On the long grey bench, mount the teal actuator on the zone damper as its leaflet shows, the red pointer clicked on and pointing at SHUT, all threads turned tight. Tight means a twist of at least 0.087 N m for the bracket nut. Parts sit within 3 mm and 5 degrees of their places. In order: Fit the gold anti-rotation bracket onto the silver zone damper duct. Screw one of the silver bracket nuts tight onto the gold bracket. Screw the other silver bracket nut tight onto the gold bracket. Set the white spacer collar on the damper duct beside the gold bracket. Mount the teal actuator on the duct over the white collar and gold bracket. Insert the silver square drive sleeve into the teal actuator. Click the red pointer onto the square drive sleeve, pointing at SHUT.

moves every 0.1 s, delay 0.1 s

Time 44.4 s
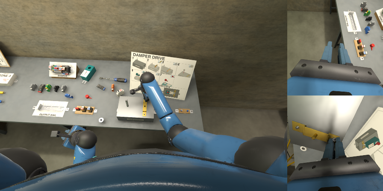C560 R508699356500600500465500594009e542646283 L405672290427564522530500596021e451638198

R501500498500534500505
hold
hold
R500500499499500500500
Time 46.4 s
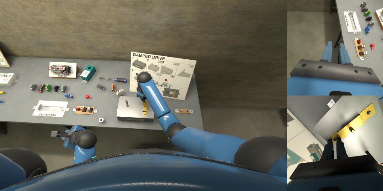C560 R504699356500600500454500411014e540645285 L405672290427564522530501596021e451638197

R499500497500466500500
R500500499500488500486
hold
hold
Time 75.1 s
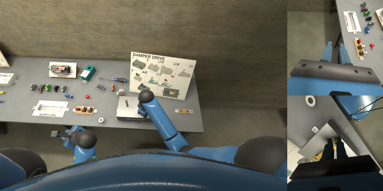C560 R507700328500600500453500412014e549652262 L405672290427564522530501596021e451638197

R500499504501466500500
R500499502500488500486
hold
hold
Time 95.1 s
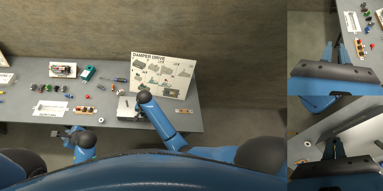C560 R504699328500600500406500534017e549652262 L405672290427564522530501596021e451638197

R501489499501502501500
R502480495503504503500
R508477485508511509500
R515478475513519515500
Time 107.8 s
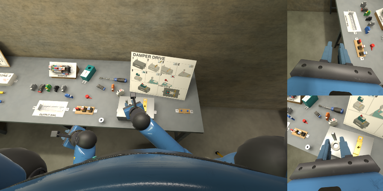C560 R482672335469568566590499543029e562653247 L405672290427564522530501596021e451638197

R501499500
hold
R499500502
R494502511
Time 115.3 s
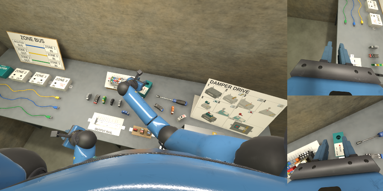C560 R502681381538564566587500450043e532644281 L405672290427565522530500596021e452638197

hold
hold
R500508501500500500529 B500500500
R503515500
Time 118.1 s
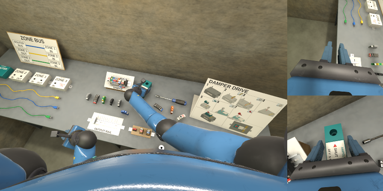C560 R506708387538565566587500450072e529640289 L405672290427564523530500596021e451638197

hold
hold
R500500500500500500460
R500500500500500500490
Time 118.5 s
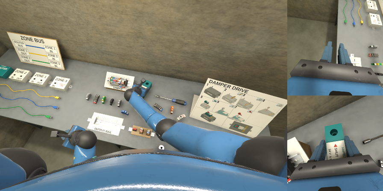C560 R506708387538565566587500450056e529640289 L405672290427564523530500596021e451638197

R500500500500500500490
R500500500500500500490
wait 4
R500489500
R500476500
R500460501
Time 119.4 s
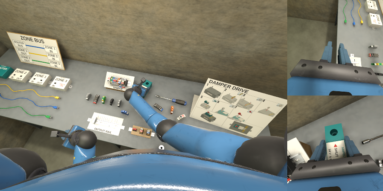C560 R506705386538565566587500450056e529640287 L405672290427564523530500595021e451638197

R500450499501501500500
R500445499
R500447500
R500459501
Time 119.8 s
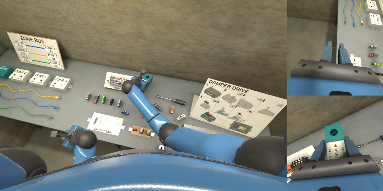C560 R506684386538565566586500449056e532643284 L405671290427564523530500596021e451638197

R500471501500500500500
R500484501
hold
hold
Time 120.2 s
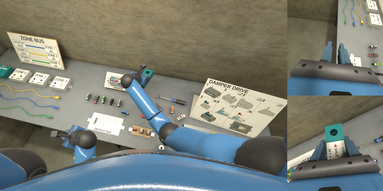C560 R506674386538566565586500449056e532643284 L405672290427564523530500596021e451638197

hold
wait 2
B499498500
B497494500
B495487500
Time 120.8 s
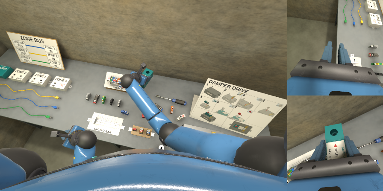C560 R507674386538565565586500449056e532643284 L405672290427565523530500596021e451638197

B492479500
B489472500
B486467500
R503498498 B484463499
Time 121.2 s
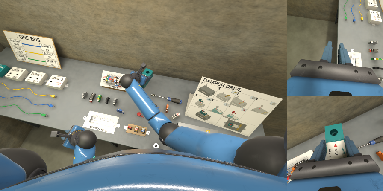C560 R507674386538565565586500449056e531643285 L405672290427565522530500596021e450638197

B483459499
B482456500
B481454500
B481453500
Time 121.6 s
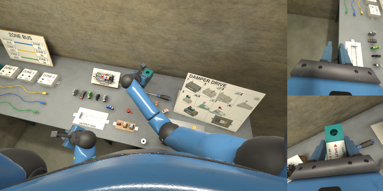C560 R506674387538565565586500449056e530643285 L405672290427565523530500596021e449638198

B481453499
B481455499
B482457500
B484461500
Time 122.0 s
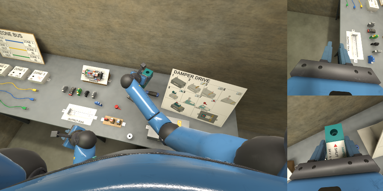C560 R506674387538565565586501449056e529643285 L404671290427564523530500596021e448638198

B486465500
B488470500
B490476500
B492482500
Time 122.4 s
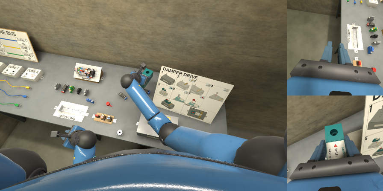C560 R506674387538565565586501450056e530643285 L404671290427564523530500595021e449638198

B495489500
hold
hold
hold
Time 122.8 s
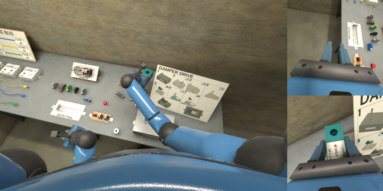C560 R506674387538565566586501450056e531643285 L404671291427564523530500596021e450638198

hold
hold
hold
R497497494502506510500 B500500500
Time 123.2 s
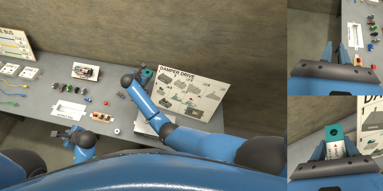C560 R506674386538565565586500449056e532643284 L405672290427565523530500596021e452638197

R490497490504511520500
R485497488505515525500
R483497486504517527500
R484496485503518528500
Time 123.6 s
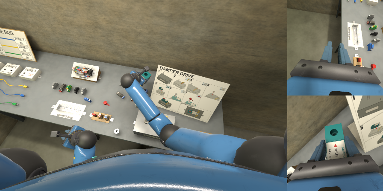C560 R501674383528572563571528436056e533644283 L405672290427564523530500596021e451638197

R485496485502519528500
R487496485501520528500
R488496486499521528500
R491497486498521527500
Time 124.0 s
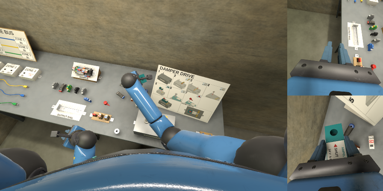C560 R495673376513580558532552421056e534645280 L405672290427564523530500596021e451638197

R493497486497522526500
R496496485496523525500
R500495485495523525500
R504496485494523525500
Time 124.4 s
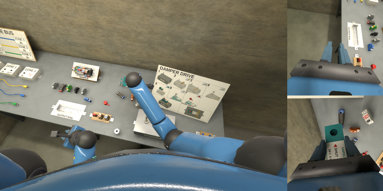C560 R492672370499586551482550416056e537646278 L405672290427564523530500596021e451638197

R506496486493524524500
R508496486492525522500
R511496487491525522500
R512496486490525521500
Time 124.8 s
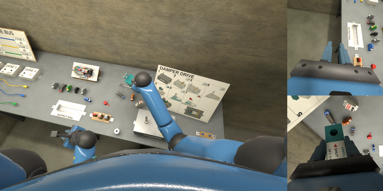C560 R495670364485588544437526427056e542648275 L405672290427564523530500596021e451638197

R512496486490526520500
R512496486489526520500
R513496487488525520500
R513495487488525519500
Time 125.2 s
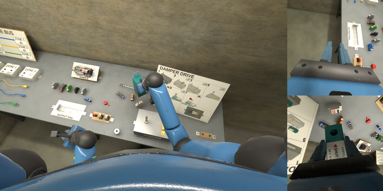C560 R501669358473589537411491456056e547650271 L405672290427564523530500596021e451638197

R513495486487526518500
R513495486485526517500
R513496486485525517500
R513495487485525517500
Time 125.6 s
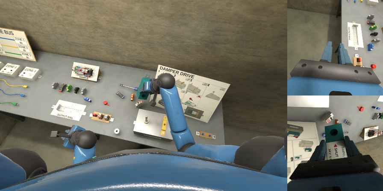C560 R507668352462587530408461498056e551651266 L405672290427564523530500596021e451638197

R513495487484525517500
R513495487483525516500
R513495486482524515500
R513495487481524515500
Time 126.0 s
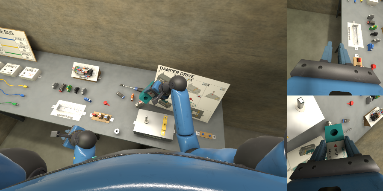C560 R512666346451583525429445543056e555652261 L405672290427564523530500596021e451638197

R512495487481524515500
R512495487480524514500
R513495487480523514500
R513495487479523514500
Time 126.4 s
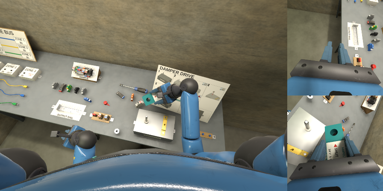C560 R518664340441578520464452580056e556653257 L405672290427564523530500596021e451638197

R513495487479522514500
R513495487478522514500
R512495488478521514500
R510495490480518512500
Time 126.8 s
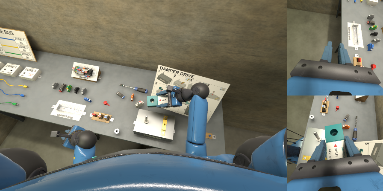C560 R524663335431570517503479598056e557653252 L405672290427564523530500596021e451638197

R509496492484515510500
R505497495491508506500
hold
R500499500500500500500
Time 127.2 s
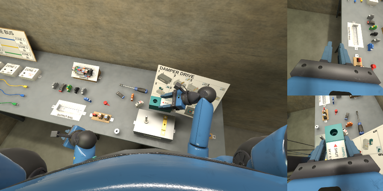C560 R527661332425564517522500598056e556653249 L405672290427564523530500596021e451638197

hold
R499499498
R495500492
R489501485
R483501477
